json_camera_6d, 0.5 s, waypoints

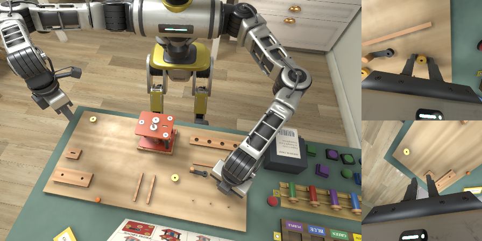R -356 -22 675, 0 54 84, 72 58 -37, 24. L 145 219 704, 0 53 85, 78 53 -33, 33. Base. Camera 742, 0 -54 -84
{"right": {"position": [-0.356, -0.022, 0.675], "rotation": [0.692, -0.609, 0.386, 0.722, 0.584, -0.372], "gripper": 0.024}, "left": {"position": [0.145, 0.219, 0.704], "rotation": [0.622, -0.663, 0.417, 0.783, 0.525, -0.333], "gripper": 0.033}, "base": [0.000, 0.000, 0.000]}

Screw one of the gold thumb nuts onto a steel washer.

{"right": {"position": [-0.356, -0.022, 0.675], "rotation": [0.694, -0.607, 0.387, 0.720, 0.586, -0.372], "gripper": 0.024}, "left": {"position": [0.143, 0.207, 0.687], "rotation": [0.587, -0.686, 0.430, 0.809, 0.496, -0.314], "gripper": 0.011}, "base": [0.000, 0.000, 0.000]}
